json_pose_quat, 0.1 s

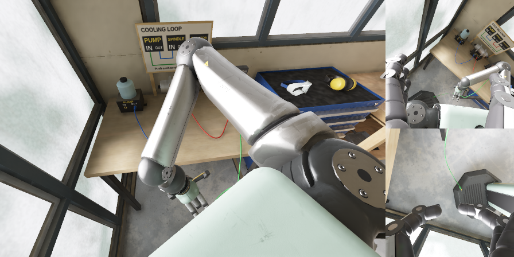R 280 -160 953, -3 -30 -95, -99 10 0, 23, tips 0 -21 129, 23 103 129, 0 20 131, -23 101 130. L 190 236 1619, 76 -19 -62, 8 -92 38, 126, tips 0 76 145, 23 -74 147, 0 -74 147, -23 -74 147. Base. Head -36 49. Camera 121 -34 1569, 53 -39 -75, -59 -81 1
{"right": {"position": [0.280, -0.160, 0.953], "rotation": [0.116, 0.662, -0.734, 0.103], "gripper": 0.023, "thumb": [0.000, -0.021, 0.129], "index": [0.023, 0.103, 0.129], "middle": [0.000, 0.020, 0.131], "ring": [-0.023, 0.101, 0.130]}, "left": {"position": [0.190, 0.236, 1.619], "rotation": [0.159, 0.891, 0.118, 0.408], "gripper": 0.126, "thumb": [0.000, 0.076, 0.145], "index": [0.023, -0.074, 0.147], "middle": [0.000, -0.074, 0.147], "ring": [-0.023, -0.074, 0.147]}, "base": [0.000, 0.000, 0.000], "head": [-0.627, 0.849]}

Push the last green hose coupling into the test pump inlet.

{"right": {"position": [0.276, -0.166, 0.953], "rotation": [0.113, 0.662, -0.734, 0.102], "gripper": 0.024, "thumb": [0.000, -0.022, 0.129], "index": [0.023, 0.104, 0.128], "ring": [-0.023, 0.103, 0.130]}, "left": {"position": [0.184, 0.225, 1.622], "rotation": [0.156, 0.891, 0.117, 0.410]}, "base": [-0.021, -0.041, 0.000]}
